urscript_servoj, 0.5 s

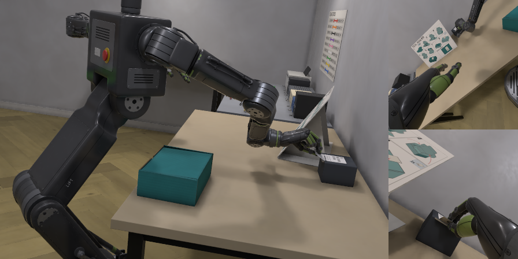R joints 66 30 -110 74 -14 -93 126, 635 -313 851, 63 -52 -58, 44 -37 82, 0, tips 15 41 124, 24 51 125, 6 51 125, -10 42 56, -22 41 51. L joints 104 97 -101 133 97 -57 -12, 334 299 986, 0 1 -100, -70 71 0, 38, tips 70 -89 84, 26 -139 102, 4 -145 111, -17 -134 109, -37 -113 95. Torso joints 419. Base. Camera -580 -1363 1293, 53 81 -26, 85 -52 11
servoj([1.1484, 0.5179, -1.9226, 1.2866, -0.2512, -1.6204, 2.2019]) # right
rq_move(255) # right
set_thumb([0.015, 0.041, 0.124]) # right
set_index([0.024, 0.051, 0.125]) # right
set_middle([0.006, 0.051, 0.125]) # right
set_ring([-0.010, 0.042, 0.056]) # right
set_little([-0.022, 0.041, 0.051]) # right
servoj([1.8126, 1.6982, -1.7706, 2.3203, 1.6886, -0.9885, -0.2023]) # left
rq_move(154) # left
set_thumb([0.070, -0.089, 0.084]) # left
set_index([0.026, -0.139, 0.102]) # left
set_middle([0.004, -0.145, 0.111]) # left
set_ring([-0.017, -0.134, 0.109]) # left
set_little([-0.037, -0.113, 0.095]) # left
set_torso([0.419])
set_base([0.000, 0.000, 0.0000])

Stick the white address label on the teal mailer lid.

servoj([1.1719, 0.5429, -1.9129, 1.3626, -0.2487, -1.6582, 2.1674]) # right
set_thumb([0.017, 0.056, 0.117]) # right
set_index([0.021, 0.042, 0.121]) # right
set_middle([0.005, 0.045, 0.122]) # right
set_ring([-0.011, 0.042, 0.056]) # right
set_little([-0.021, 0.040, 0.052]) # right
servoj([1.8130, 1.7002, -1.7703, 2.3213, 1.6892, -0.9889, -0.2036]) # left
rq_move(177) # left
set_thumb([0.056, -0.104, 0.075]) # left
set_index([0.027, -0.143, 0.097]) # left
set_middle([0.004, -0.153, 0.102]) # left
set_ring([-0.017, -0.145, 0.098]) # left
set_little([-0.040, -0.123, 0.085]) # left
set_base([0.000, 0.000, 0.0002])
